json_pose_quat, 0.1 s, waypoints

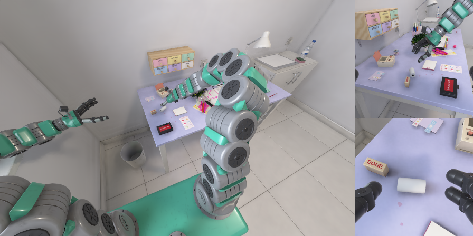R 716 -188 121, 60 35 -72, 59 -80 9, 74, tips 0 -46 146, 12 45 147, -12 45 147. L 578 199 299, 37 -93 -7, -93 -36 -9, 126, tips 0 75 145, 12 -74 147, -12 -74 147. Camera 23 -28 738, 61 -23 -76, -35 -93 0
{"right": {"position": [0.716, -0.188, 0.121], "rotation": [0.074, -0.875, -0.305, -0.368], "gripper": 0.074, "thumb": [0.000, -0.046, 0.146], "index": [0.012, 0.045, 0.147], "middle": [-0.012, 0.045, 0.147]}, "left": {"position": [0.578, 0.199, 0.299], "rotation": [0.357, 0.586, -0.437, 0.581], "gripper": 0.126, "thumb": [0.000, 0.075, 0.145], "index": [0.012, -0.074, 0.147], "middle": [-0.012, -0.074, 0.147]}}

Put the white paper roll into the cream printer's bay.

{"right": {"position": [0.732, -0.176, 0.092], "rotation": [0.060, -0.887, -0.303, -0.343], "gripper": 0.075, "index": [0.012, 0.046, 0.147], "middle": [-0.012, 0.046, 0.147]}}
